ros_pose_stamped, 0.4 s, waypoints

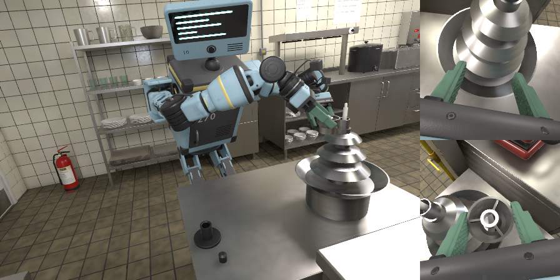R 685 79 360, 51 52 -68, 71 -70 0, 56. L 521 251 276, 67 -23 -71, -33 -94 0, 65. Base. Camera 1120 -456 568, -87 35 -35, 41 91 -10
right_pose: {position: {x: 0.6847, y: 0.0788, z: 0.3602}, orientation: {x: -0.846, y: -0.354, z: -0.368, w: 0.153}}
right_gripper: {position: 0.0563}
left_pose: {position: {x: 0.5215, y: 0.2506, z: 0.2755}, orientation: {x: 0.911, y: -0.155, z: 0.378, w: 0.064}}
left_gripper: {position: 0.0645}
base: {forward: 0.0000, left: 0.0000, turn_left: 0.000}

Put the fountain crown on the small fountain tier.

right_pose: {position: {x: 0.6611, y: 0.1463, z: 0.4275}, orientation: {x: -0.828, y: -0.392, z: -0.364, w: 0.170}}
right_gripper: {position: 0.0463}
left_pose: {position: {x: 0.5216, y: 0.2509, z: 0.2753}, orientation: {x: 0.911, y: -0.155, z: 0.378, w: 0.064}}
base: {forward: 0.0001, left: -0.0001, turn_left: 0.000}
